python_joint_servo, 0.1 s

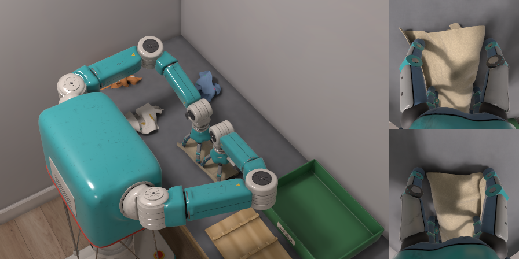R joints 88 44 -83 109 -97 78 128, 432 -112 15, 7 1 -100, -72 70 -5, 126, tips 0 -73 123, 72 0 124, 0 72 123, -73 0 123. L joints 98 27 -90 97 -91 72 135, 426 9 16, 7 -1 -100, 71 71 5, 126, tips 0 72 123, 71 0 123, 0 -72 123, -73 0 123. Torso joints 313. Base. Camera -270 -937 1484, 37 53 -76, 83 -55 2
right.servo_j([1.530, 0.771, -1.446, 1.907, -1.693, 1.358, 2.233])
right.gripper.move(0.126)
right.move_thumb(0.000, -0.073, 0.123)
right.move_index(0.072, 0.000, 0.124)
right.move_middle(0.000, 0.072, 0.123)
right.move_ring(-0.073, 0.000, 0.123)
left.servo_j([1.714, 0.471, -1.572, 1.691, -1.585, 1.265, 2.352])
left.gripper.move(0.126)
left.move_thumb(0.000, 0.072, 0.123)
left.move_index(0.071, 0.000, 0.123)
left.move_middle(0.000, -0.072, 0.123)
left.move_ring(-0.073, 0.000, 0.123)
torso.move(0.313)
base.move(0.000, 0.000, 0.000)

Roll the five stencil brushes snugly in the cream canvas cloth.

right.servo_j([1.525, 0.776, -1.449, 1.928, -1.710, 1.348, 2.258])
right.move_thumb(0.000, -0.074, 0.123)
right.move_index(0.068, 0.000, 0.125)
right.move_middle(0.000, 0.073, 0.123)
left.servo_j([1.716, 0.472, -1.574, 1.705, -1.595, 1.261, 2.368])
left.move_thumb(0.000, 0.073, 0.123)
left.move_ring(-0.074, 0.000, 0.123)
